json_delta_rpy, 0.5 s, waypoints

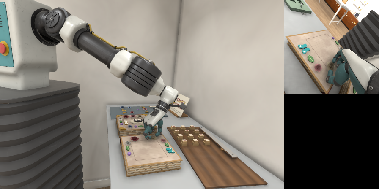R 193 -487 41, 0 0 -100, -83 56 0, 16, tips 17 25 106, 17 68 107, 6 45 63, -10 43 56, -22 42 51. Base. Camera -429 -637 398, 92 32 -23, 34 -94 5

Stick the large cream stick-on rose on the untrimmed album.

{"arm": {"position": {"x": -0.5, "y": -0.4, "z": -6.0}, "rotation": {"roll": 0.0, "pitch": 0.0, "yaw": -0.1}, "grip": 0.23, "thumb": {"thumb_x": -0.7, "thumb_y": -4.4, "thumb_z": 1.4}, "index": {"index_x": -1.0, "index_y": 2.9, "index_z": 1.1}, "middle": {"middle_x": 0.0, "middle_y": 0.1, "middle_z": 0.0}, "ring": {"ring_x": -0.1, "ring_y": 0.3, "ring_z": -0.2}, "little": {"little_x": 0.4, "little_y": 0.0, "little_z": 0.0}}, "base": {"forward": -0.2, "left": 0.0, "turn_left": 0.0}}
